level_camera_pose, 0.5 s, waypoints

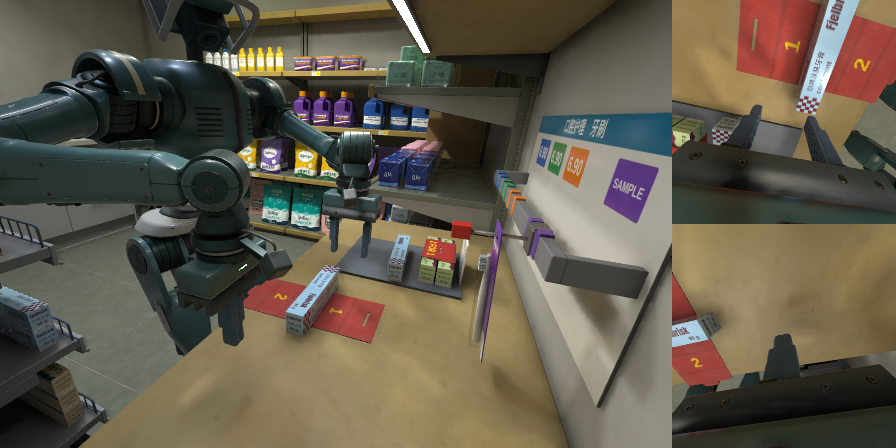R -127 283 330, 0 100 1, -34 1 -94, 0. L 39 270 587, -1 100 -1, -94 0 34, 56. Base. Camera 372, 1 34 94, 100 -4 0
R468571332500600501466501406000 L510568397499600499406500534056 B500500500

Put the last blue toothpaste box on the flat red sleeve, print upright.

R468571333500600501466501406003 L543561422500600499406500533056
